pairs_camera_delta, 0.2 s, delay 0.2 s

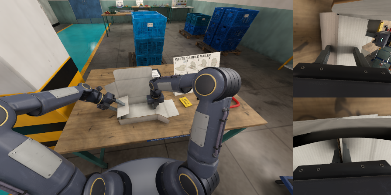R 57 74 722, 0 68 73, 98 -13 13, 2. L -175 62 632, 65 41 64, 74 -54 -41, 60. Base. Camera 592, 0 -68 -73

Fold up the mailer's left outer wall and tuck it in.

R: position x=+0 y=+11 z=+10 rotation rx=-0.5 ry=+0.1 rz=+0.1 grip=-2 | L: position x=+7 y=+4 z=+4 rotation rx=+1.0 ry=-11.4 rz=+9.8 grip=-4 | base forward=+0 left=+0 turn_left=+0.0
